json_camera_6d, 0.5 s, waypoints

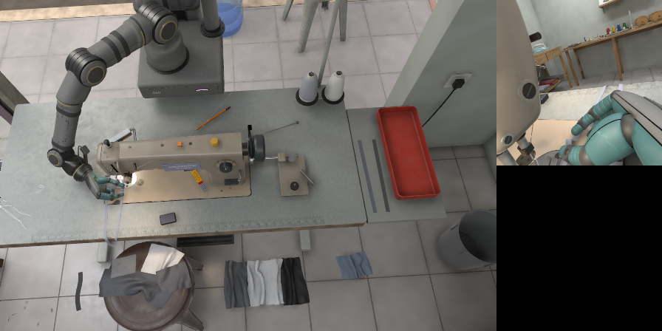R -415 80 1266, 90 13 42, 8 90 -43, 9, tips 13 24 104, 13 54 105, 6 37 62. Base. Camera 1942, -2 -42 -91
{"arm": {"position": [-0.415, 0.080, 1.266], "rotation": [0.432, -0.420, -0.798, 0.076, 0.899, -0.432], "gripper": 0.009, "thumb": [0.013, 0.024, 0.104], "index": [0.013, 0.054, 0.105], "middle": [0.006, 0.037, 0.062]}, "base": [0.000, 0.000, 0.000]}

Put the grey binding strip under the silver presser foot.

{"arm": {"position": [-0.414, 0.080, 1.268], "rotation": [0.431, -0.417, -0.800, 0.069, 0.900, -0.431], "gripper": 0.001, "thumb": [0.013, 0.031, 0.104], "index": [0.014, 0.046, 0.105], "middle": [0.006, 0.037, 0.062]}, "base": [0.000, 0.000, 0.000]}
